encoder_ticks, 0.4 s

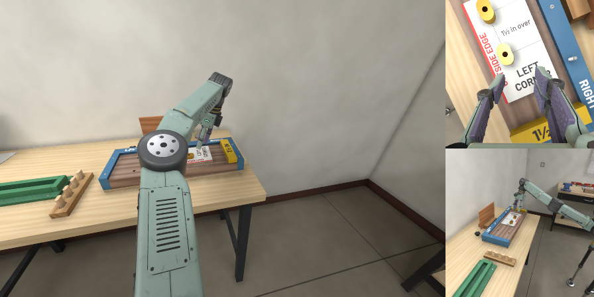R joints -6 111 95 46 91 106 -98, 884 -137 136, 15 30 -94, 88 -48 -2, 46. Torso joints 560. Base. Camera 242 -27 493, 82 -26 -52, -30 -95 0
1984,3314,3125,2575,3080,3251,931,46,560,0,0,2048

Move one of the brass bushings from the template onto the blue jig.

2004,3309,3163,2514,3096,3302,790,46,560,0,0,2048
